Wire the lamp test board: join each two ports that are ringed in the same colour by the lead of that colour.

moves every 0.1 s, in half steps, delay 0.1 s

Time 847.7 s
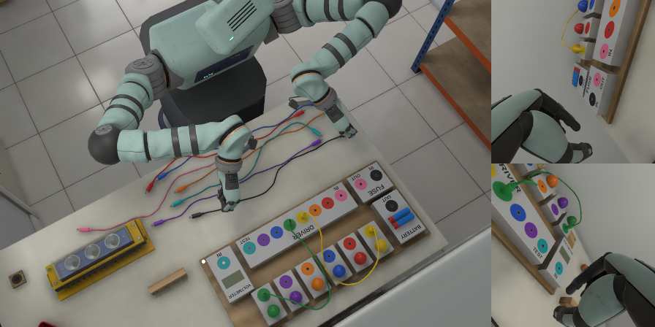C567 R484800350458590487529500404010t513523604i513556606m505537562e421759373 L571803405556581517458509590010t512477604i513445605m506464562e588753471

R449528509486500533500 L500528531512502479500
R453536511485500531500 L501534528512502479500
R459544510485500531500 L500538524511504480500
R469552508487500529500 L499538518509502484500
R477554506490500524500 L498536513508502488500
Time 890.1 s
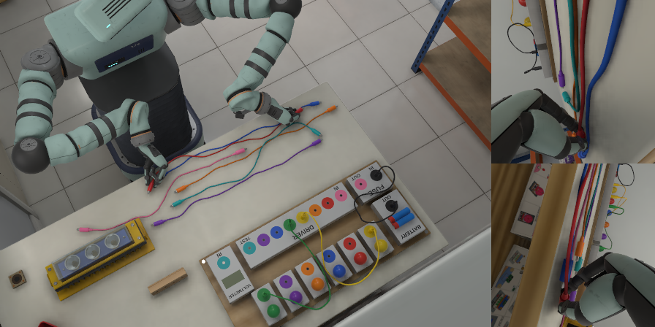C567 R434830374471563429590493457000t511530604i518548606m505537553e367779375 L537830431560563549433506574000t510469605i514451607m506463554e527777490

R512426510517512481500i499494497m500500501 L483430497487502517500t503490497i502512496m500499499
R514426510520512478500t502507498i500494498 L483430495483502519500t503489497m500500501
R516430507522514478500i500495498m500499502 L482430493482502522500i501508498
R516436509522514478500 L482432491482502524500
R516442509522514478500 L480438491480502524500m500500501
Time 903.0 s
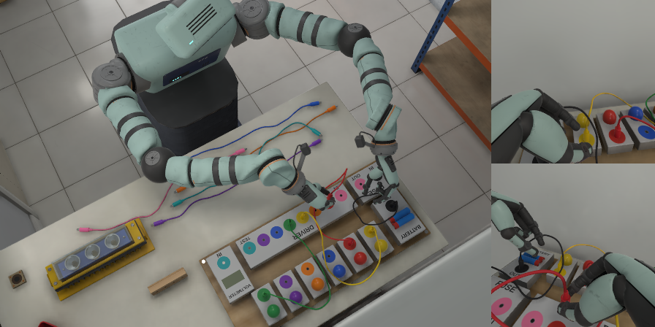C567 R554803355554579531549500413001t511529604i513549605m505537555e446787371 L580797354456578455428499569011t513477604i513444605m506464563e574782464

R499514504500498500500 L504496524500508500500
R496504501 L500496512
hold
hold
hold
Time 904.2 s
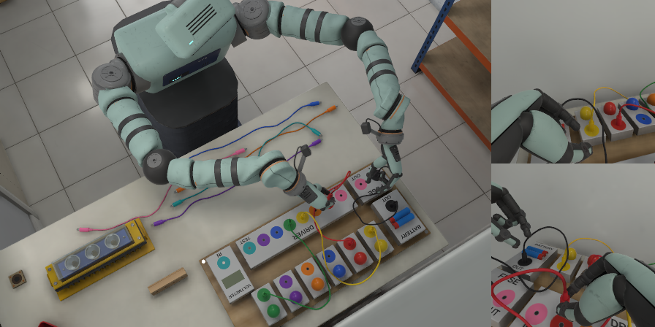C567 R555808357553579531551500414002t512528605i514549605m505537555e446789371 L582797361452578459435500576011t513477604i513444605m506464563e577783469

R500516500
R498520500500500498500
R496518501
R496516503
R496514503
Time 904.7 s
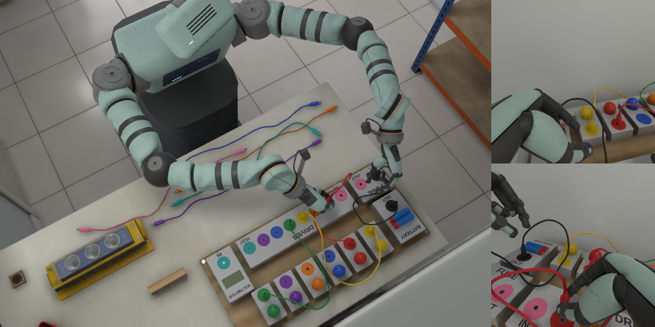C567 R556813357554578531551499414002t512528605i514549605m505537555e446792371 L582797361452578459435500576011t513477604i513444605m506464563e577783469

R496510501
R496506501
R496504503
R496504503
R496506501
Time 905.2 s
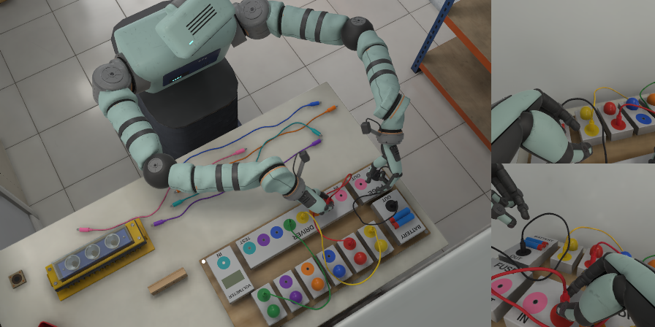C567 R556816357554578531551499414002t512528605i514549605m505537555e446794370 L582797361452578459435500576011t513477604i513444605m506464563e577783469

R496506501t500507498
Rt500508498
Rt499509497i501492497m500501499
R498502500t499510497i501491497
Rt499511496i501490496m500501498
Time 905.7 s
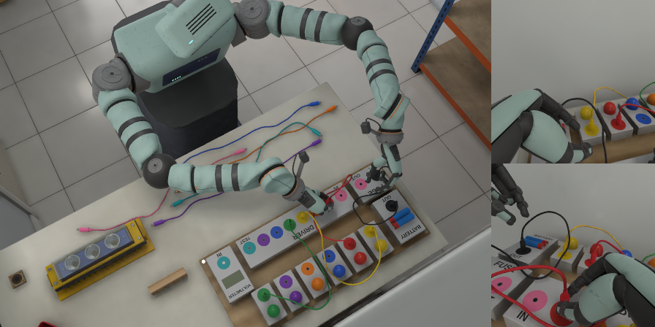C567 R555817357554578531551499414001t513529604i513548605m505537555e445794370 L582797361452578459435500576011t513477604i513444605m506464563e577783469

Rt500512496i502488496
R496502501t500519493i503482493
R496506501t501521492i504480491
R498510500t501521491i502479490
R498512500
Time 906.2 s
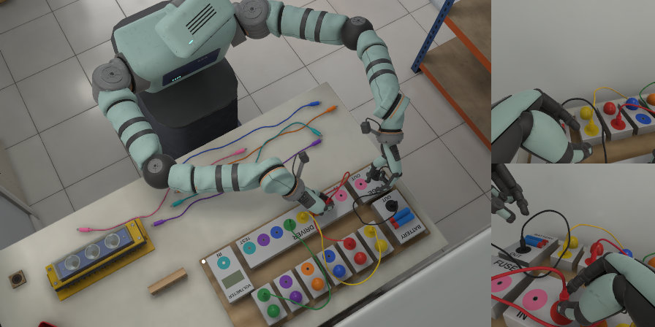C567 R555818357554578531551499414001t512530604i515548606m505538553e445795370 L582797361452578459435500576011t513477604i513444605m506464563e577783469

R498512500
hold
hold
R498504500
hold
R498502500 L496494501502502498500
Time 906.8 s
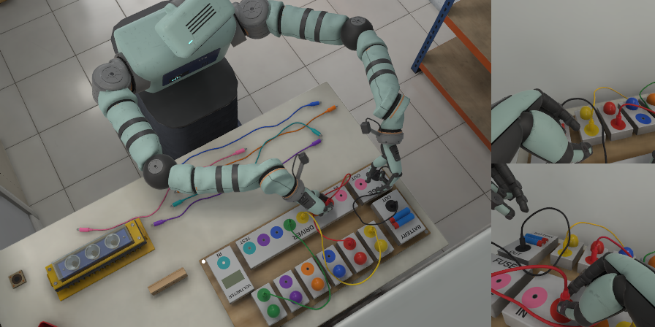C567 R555819357554578531551499414000t512530604i515548605m505538553e445796370 L582797361452578459435500576011t513477604i513444605m506464563e577783469

R498500500 L496490501505502495500
R498498500 L494486503508500488500
Rt501520492i502480490 L489482508511500484500
R498496500t501510497i501490496 L484482513513500481500
Rt501500500i499500500 L482486515512502479500
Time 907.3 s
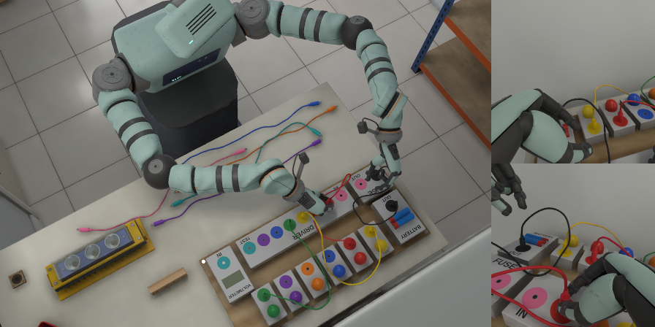C567 R556819357554578531551499414001t512530604i515548605m505538553e446795370 L581795362458583464435501576011t513477604i513444605m506464563e576781468

R498494500t500499500i499501500 L481488518512502479500
Rt500499500i500502500 L481492520515502481500
R494490499t500499500i500502500 L480494522515500481500
R487484498t500498500i500503500 L478494524514500479500
R481470495498500500500t501496500i499505500m500499504 L476496525514502479500
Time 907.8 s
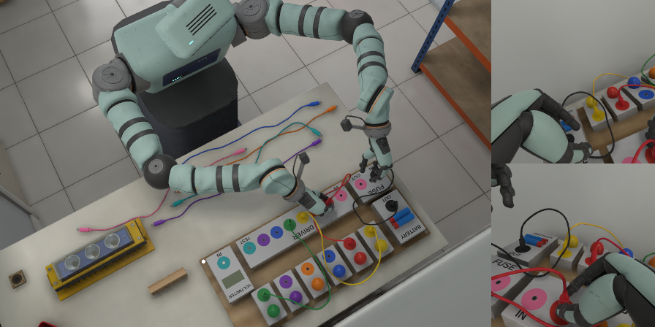C567 R556818357554578531551499414005t512527604i515550606m505538553e446795370 L578794367473593474437503577011t513477604i513444605m506464563e574775469

R478452490497500505500t501497500m500498506 L474496525513502481500
R478434492496502509500i499503500m500499506e503454506 L474498527513502481500e494482499
R483418495492502514500m500500504 L474498527514502479500
R471422499488502523500i499501500m500500504 L474500527514500479500
R449438501485504529500m500500502 L474502527515500481500
